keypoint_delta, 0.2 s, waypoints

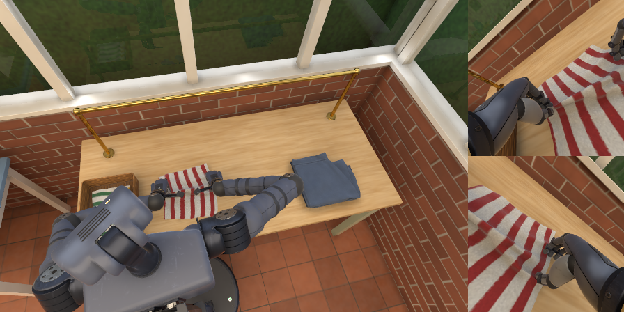R -82 1244 540, -8 100 1, -28 -4 96, 44, tips 15 18 124, 21 77 126, 4 77 125, -13 77 122, -27 79 109. L -285 1215 489, 5 100 8, 21 7 -97, 0, tips 15 -36 125, 20 -49 125, 4 -50 125, -13 -47 122, -28 -49 110. Base. Camera 1273, 3 87 50, 100 -3 0

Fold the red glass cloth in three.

R499501502499500506502500495t500506500i500497500m500499500r500499500l500498501 L500500500t503474489i499514494m501506497r500500500l500500500 B500500500
